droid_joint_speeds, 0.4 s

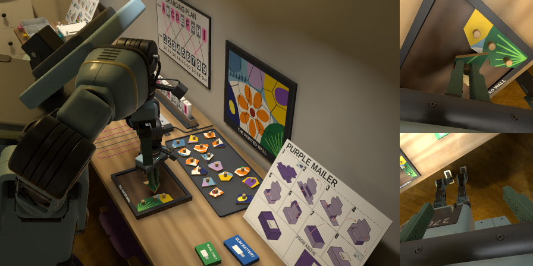R joints 3 136 58 123 147 -91 63, 256 -201 1294, 1 0 -100, 0 -100 0, 110. L joints 85 51 -100 131 63 -80 34, 309 200 867, 1 1 -100, -76 -65 -1, 11. Torso joints 484. Base. Camera 188 -1056 1873, 19 82 -54, 97 -22 0

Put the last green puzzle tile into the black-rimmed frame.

[0.01, 0.00, 0.01, -0.01, 0.01, -0.01, 0.00, 0.00, -0.08, -0.12, -0.18, 0.34, -0.28, -0.11, 0.02, 0.93, -0.002, 0.000, 0.000, 0.000]
